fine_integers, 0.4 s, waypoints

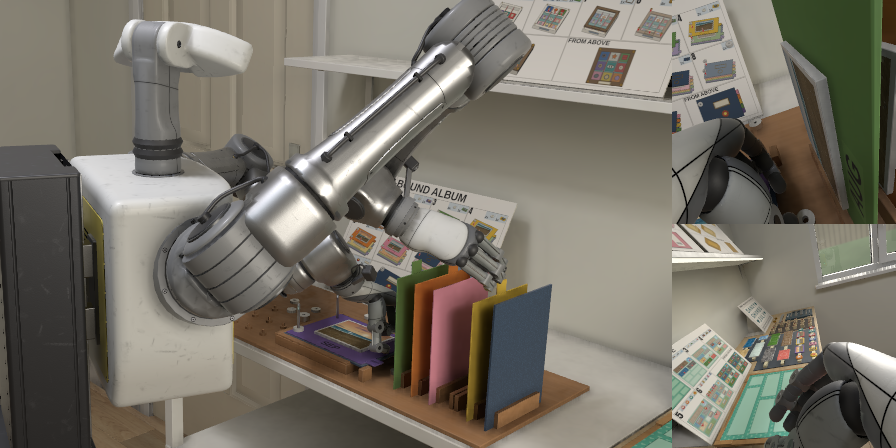R 545 -78 284, 76 8 -65, 15 -99 5, 12, tips 16 36 134, 25 65 135, 6 65 135, -12 66 131. L 524 176 54, 13 -27 -95, -90 -44 0, 11, tips 17 -32 123, 18 -70 124, 7 -47 80, -11 -44 71. Base. Camera -233 -1168 697, 41 87 -26, 91 -42 3
54454,-7838,28370,-28256,-2473,-13141,1244,1620,3625,13412,2454,6491,13489,592,6486,13477,-1166,6566,13142,52365,17579,5418,25060,-15721,3818,1074,1653,-3170,12265,1783,-6994,12374,702,-4733,7973,-1098,-4373,7117,0,0,0

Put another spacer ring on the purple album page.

54431,-7822,28386,-28251,-2473,-13134,1286,1631,3608,13416,2451,6489,13491,591,6489,13474,-1164,6521,13149,52720,16299,1302,24985,-15823,3794,1106,1619,-3172,12260,1762,-6967,12362,696,-4753,7971,-1100,-4372,7127,-7,-1,-3
